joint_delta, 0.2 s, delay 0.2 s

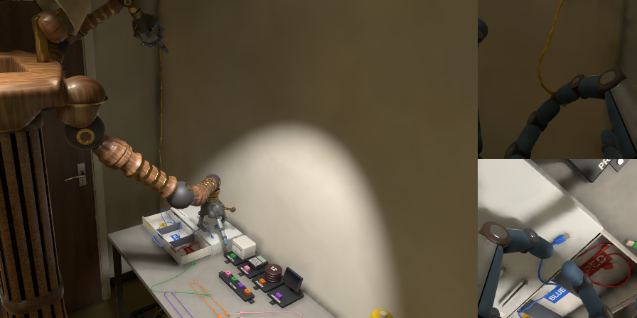R joints 15 47 -76 57 45 -73 -132, 748 -38 111, 6 3 -100, -99 11 -6, 21, tips 0 -20 163, 146 0 158, 0 21 163, -146 0 157. L joints 73 106 -54 93 85 -92 18, 725 532 976, 61 13 -78, -79 15 -60, 2, tips 0 12 163, 115 0 177, 0 -10 161, -115 0 177. Torso joints 678. Base. Camera -292 -1541 1277, 57 73 -38, 80 -60 6

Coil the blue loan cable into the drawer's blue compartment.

R493472535449503565547501t500499500i500500500m500500500r501500500 L500500500499500500499498t500491492i500500500m501511491r500500500 B500500500
